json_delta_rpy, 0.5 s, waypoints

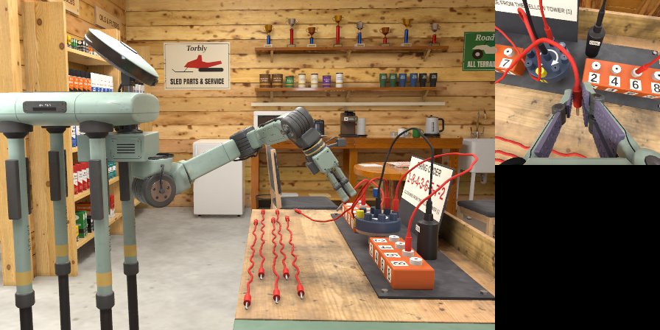R 806 -123 190, 58 9 -81, 16 -99 0, 15. Base. Camera 563 -1467 432, -3 99 -12, 100 3 0

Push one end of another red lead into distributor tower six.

{"arm": {"position": {"x": 98.3, "y": 48.8, "z": -0.9}, "rotation": {"roll": 6.7, "pitch": -35.7, "yaw": 4.3}, "grip": 0.00}}
